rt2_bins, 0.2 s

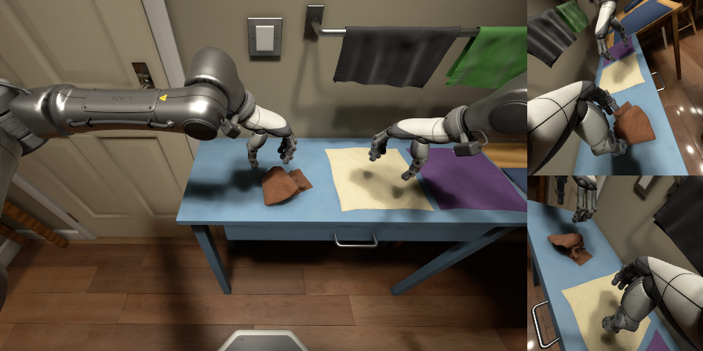R 504 -304 952, 1 0 -100, 84 54 0, 64, tips 12 11 134, 25 91 135, 6 92 136, -11 91 131. L 517 -18 955, -1 3 -100, -36 93 3, 59, tips 12 -13 134, 25 -89 135, 7 -89 135, -11 -89 131. Base. Head 0 48. Camera 134 -1 1329, 67 0 -75, 0 -100 0

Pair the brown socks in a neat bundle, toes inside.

0 128 128 128 128 128 128 97 128 128 128 128 128 128 128 128 128 128 128 128 123 140 132 118 125 121 105 128 128 128 128 128 128 128 127 128 128 128 128 128 128 128 128 128
